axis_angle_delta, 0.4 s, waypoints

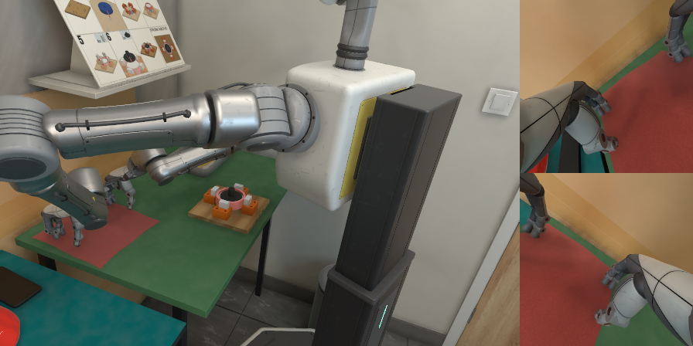R 617 256 34, 1 1 -100, 95 32 1, 51, tips 13 17 134, 26 85 135, 7 84 135, -11 44 71. L 556 444 30, 1 0 -100, -95 -31 -1, 51, tips 13 -17 134, 26 -84 135, 7 -85 135, -11 -43 71. Base. Camera -330 735 696, 56 -69 -46, -74 -67 10

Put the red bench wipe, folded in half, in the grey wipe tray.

right position: 0.0 -0.1 -0.1; gripper: 5.1; thumb: 0.0 0.0 0.0; index: 0.0 0.0 0.0; ring: 0.0 0.0 0.0
left position: 0.0 -0.2 -0.1; gripper: 5.0; thumb: 0.0 0.0 0.0; middle: 0.0 0.0 0.0; ring: 0.0 0.0 0.0
base: 0.0 0.0 0.0
